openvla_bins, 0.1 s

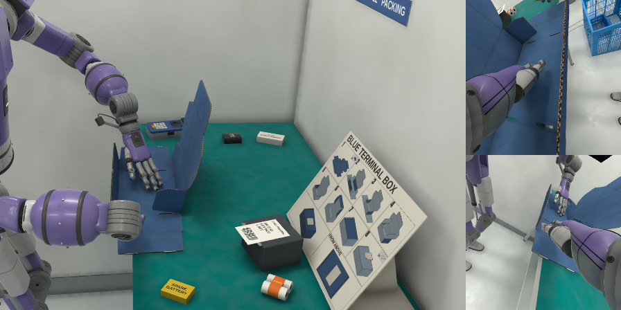R -258 233 1287, -6 82 56, -5 -57 82, 36, tips 48 97 88, 26 142 99, 5 154 102, -18 145 98. L -310 65 1654, -19 81 55, -65 -52 55, 29, tips 56 -104 74, 26 -143 97, 5 -153 102, -18 -145 97. Base. Camera 1646, 6 -89 -45

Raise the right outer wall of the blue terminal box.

118 130 124 128 128 128 94 128 128 128 128 128 128 128 128 128 128 128 128 128 128 128 128 128 128 71 128 128 128 128 128 128 128 128 128 128 128 128 128 128 128
